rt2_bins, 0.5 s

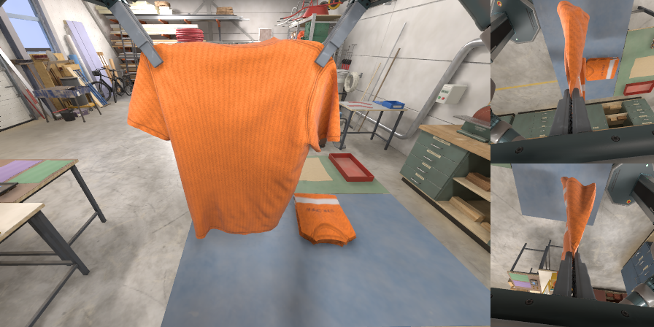R 632 -172 1658, -1 50 -87, -100 -1 0, 3. L 630 201 1657, 0 -50 -87, 100 1 -1, 3. Base. Head 0 31. Camera 148 0 1679, 85 0 -53, 0 -100 0

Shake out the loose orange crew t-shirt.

0 75 128 63 128 128 128 248 74 128 62 128 128 128 255 128 128 128 128 128
